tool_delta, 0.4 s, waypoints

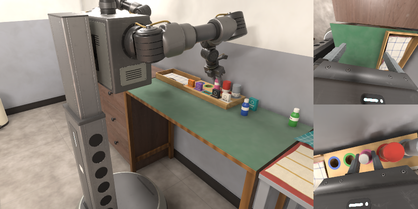R 354 471 1237, 37 88 29, 59 1 -81, 33. L -75 380 1447, 1 100 0, 88 -1 47, 110. Base. Camera 547, -1 44 90, 100 2 0

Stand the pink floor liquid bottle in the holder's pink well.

R495499509500500500498 L500500500
